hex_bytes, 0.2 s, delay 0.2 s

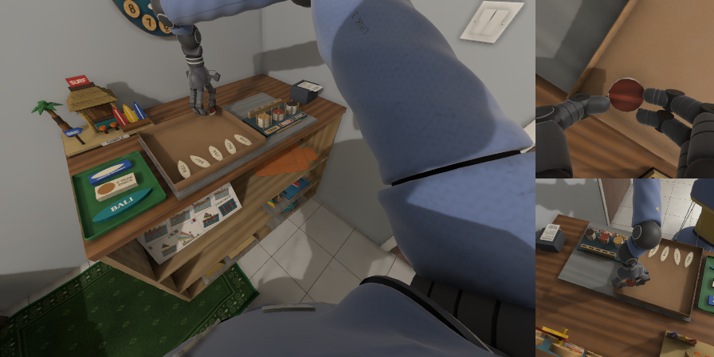R -267 390 760, -1 100 1, -24 1 -97, 38, tips 0 -31 159, 15 33 161, -15 26 158. Base. Camera 456, 0 74 67, 100 0 0

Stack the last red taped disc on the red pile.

A0F7AC79A7FD80772CDA7800800800800800800800800800800800800
